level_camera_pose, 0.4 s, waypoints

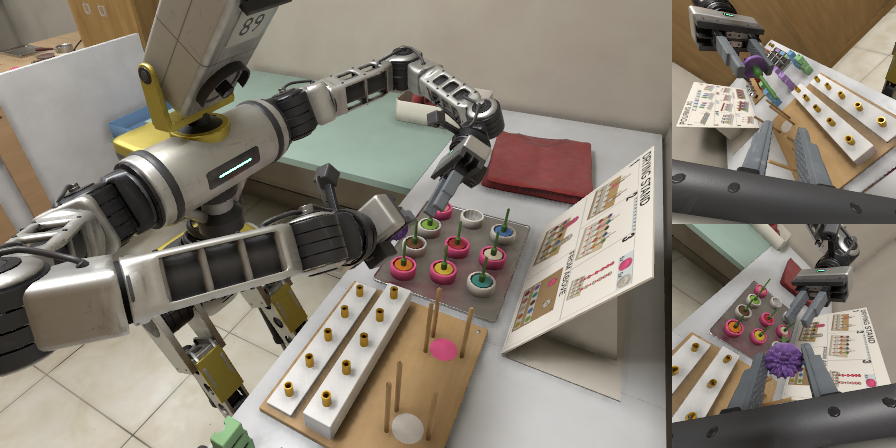R 73 404 526, 52 46 72, 68 -73 -2, 39. L 153 434 621, -53 41 -74, -26 75 61, 26. Base. Camera 1489, -2 60 80, 100 4 0
R518601381552546572568427498039 L538609405447541426474575561026 B500500500

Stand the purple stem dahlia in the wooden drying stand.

R520603390535581548585451521033 L547618421461576447492554584026
